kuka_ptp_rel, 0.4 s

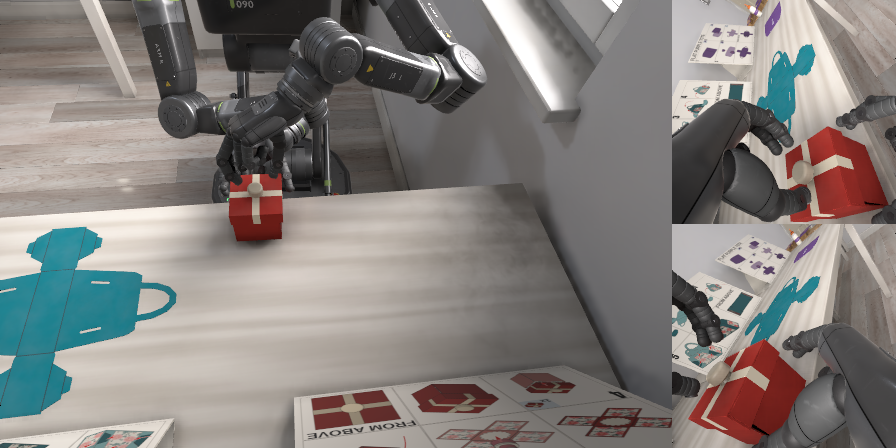R joints 39 -2 -69 99 -61 -115 155, 498 -13 42, 98 1 -18, 1 -100 0, 96, tips 15 -12 123, 24 106 124, 7 106 125, -10 40 66, -22 40 59. L joints 79 27 -55 104 69 -69 -15, 536 -7 125, 33 -8 -94, -21 97 -16, 44, tips 18 -16 125, 24 -75 125, 6 -75 126, -10 -41 66, -21 -40 60. Torso joints 183. Base. Camera 979 68 638, -55 8 -83, 7 100 6

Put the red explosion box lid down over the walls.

R: PTP_REL {A1 -9.72, A2 1.35, A3 1.40, A4 8.64, A5 -10.10, A6 1.97, A7 -5.40}
L: PTP_REL {A1 5.97, A2 0.14, A3 3.16, A4 0.14, A5 5.17, A6 -5.38, A7 1.73}
L: GRIP(41.6)
L: SET_thumb({thumb_x -2.0, thumb_y -1.3, thumb_z 0.1})
